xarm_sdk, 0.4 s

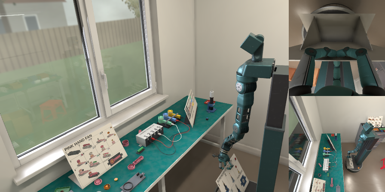R 181 -42 482, -25 4 -97, -58 -81 12, 2, tips 0 -8 137, 6 3 137, -12 7 136. Base. Camera -133 1471 1803, 55 -75 -37, -82 -56 -10
arm.set_servo_cartesian([181.1, -41.6, 482.2, 172.9, 12.9, -37.1])
arm.set_gripper_position(13)
arm.move_thumb(0.0, -7.9, 136.8)
arm.move_index(5.6, 3.2, 137.4)
arm.move_middle(-12.1, 7.0, 136.3)
base.move(0.0, 0.0, 0.0)

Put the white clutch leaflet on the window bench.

arm.set_servo_cartesian([176.9, -41.4, 484.0, 172.9, 12.9, -37.1])
arm.set_gripper_position(0)
arm.move_thumb(0.0, 1.4, 129.2)
arm.move_index(-7.9, -4.5, 125.6)
arm.move_middle(0.6, 0.1, 127.4)
